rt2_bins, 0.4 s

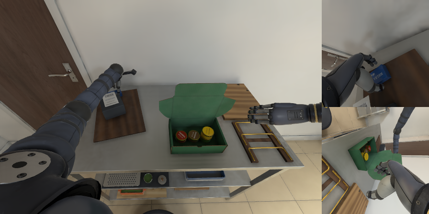R 609 -186 192, 56 35 -75, -53 85 0, 68, tips 15 5 124, 21 88 125, 4 88 125, -12 89 122, -28 91 109. L 627 604 54, -14 11 -98, -62 -79 0, 68, tips 15 -6 124, 24 -88 125, 7 -88 125, -10 -40 66, -22 -40 60. Base. Head 26 46. Camera 123 35 609, 63 30 -72, 43 -90 0

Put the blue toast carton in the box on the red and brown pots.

0 128 128 128 128 128 128 74 128 128 128 128 128 128 128 128 128 128 128 128 128 128 128 127 129 109 128 128 128 89 128 127 128 128 129 128 128 130 128 127 128 128 128 128 128 128 128 128 128 128
